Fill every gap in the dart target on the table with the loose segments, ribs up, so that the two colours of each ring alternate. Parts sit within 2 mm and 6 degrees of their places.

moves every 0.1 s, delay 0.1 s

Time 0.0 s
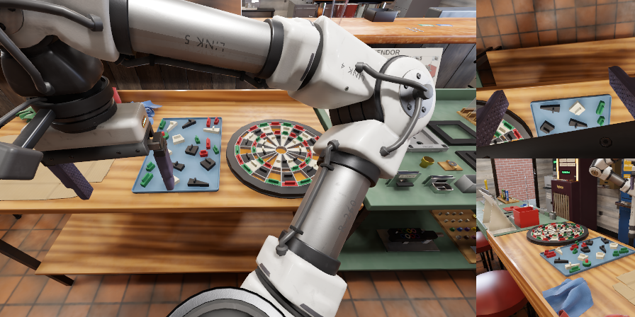C544 R460564299500600500401500487110e545534309

hold
B505501500
B517502500
B533504500
B546507500
B553508500
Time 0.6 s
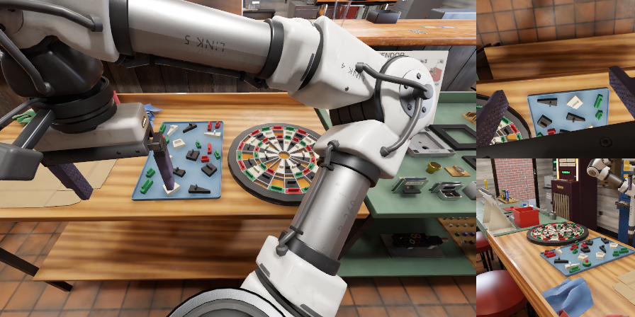C544 R460564299500600500401500487110e545534309

B554508500
B549507499
B538505499
B522503500
hold
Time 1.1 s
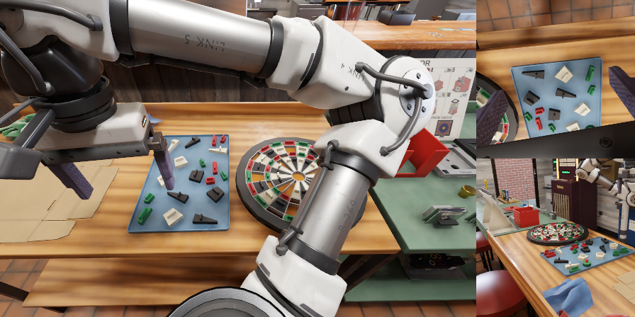C544 R460564299500600499401500487110e546533308

hold
hold
hold
hold
hold
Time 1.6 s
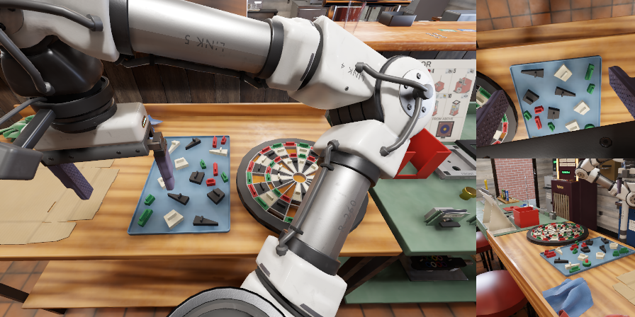C544 R460564299500600500401500487110e546534309

R497506504500502500460
R494514511500505500460
R488527521500508500460
R483537528500510500500e489519520
R479544532500512500460e486523524
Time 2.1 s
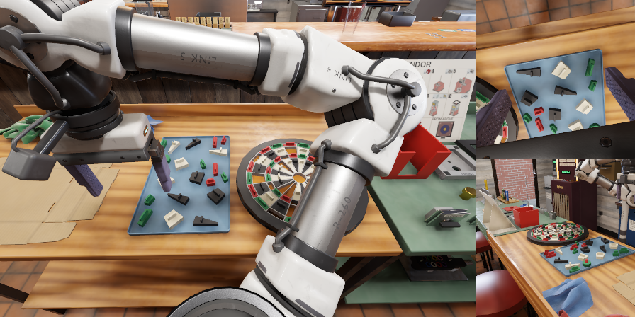C544 R456575307501600500400501498089e543537313

R478548534500513501460e487519519
R479549534501512501460
R479550535501512501460
R478550535501513500473
R478549535500513500500
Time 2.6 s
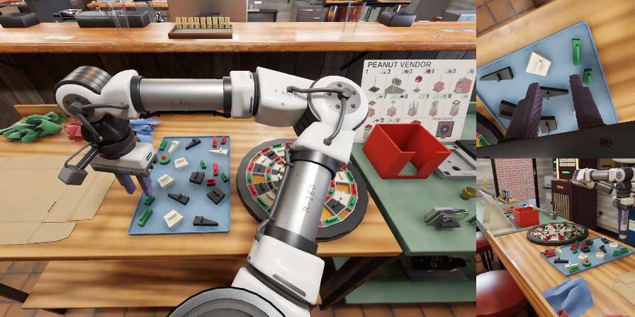C544 R446599323500600499402500519024e537545321

R479546534500512501500
R481542531501512501500
R486530523501509501500
R491518514501506500500
R496508506
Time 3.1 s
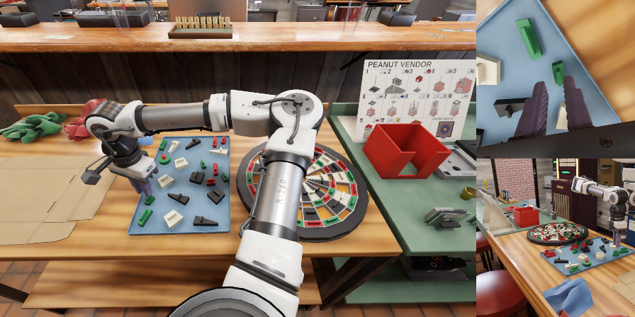C544 R437620339500600500408501538018e526554329

R499503502
hold
hold
R501508500
R502516500500501501500
R501516500
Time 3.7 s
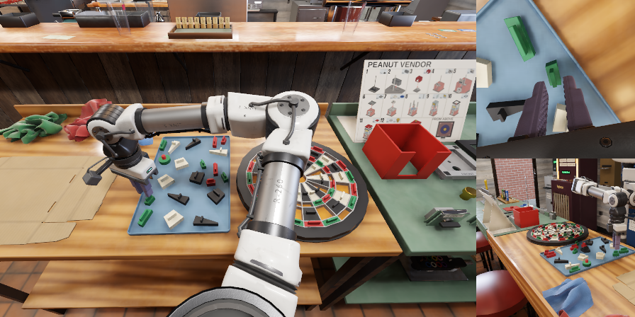C544 R437623340500600500408500539018e526556330

R500511500500501500482
R500506499
hold
hold
hold
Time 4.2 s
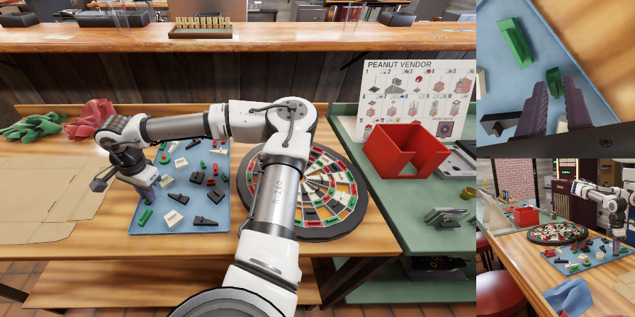C544 R437627339500600500408500540017e526558330

hold
hold
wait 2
R500488500
R502475501
R513471506500503500500
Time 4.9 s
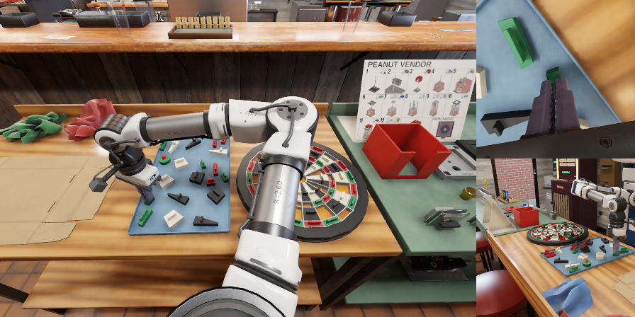C544 R437626339500600500408500540004e526557330

R527475511500507500500
R545482518500511500500
R557489524500513500500
R563495527500513500500
R564499527500514499500
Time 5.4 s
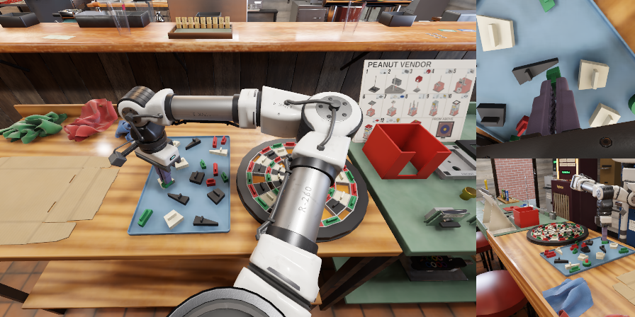C544 R455614347499600500415499553004e542552321

R564501526500514499500
R564501526500514499500
R564500527500514500500
R564500527500514500500
R564500527500514499500
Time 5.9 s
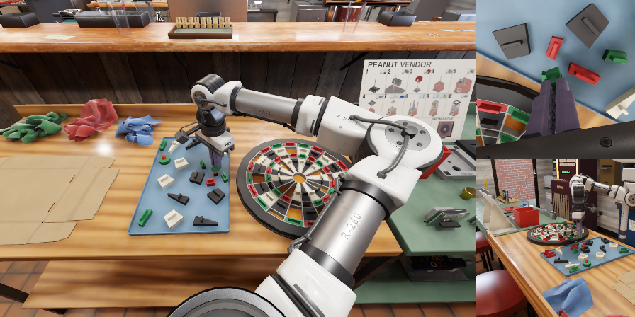C544 R493614362499600500434500575004e564555304

R564501527500514499500
R563503527500514499500
R563506526501514500500
R562508526501514500500
R559509524500513499500
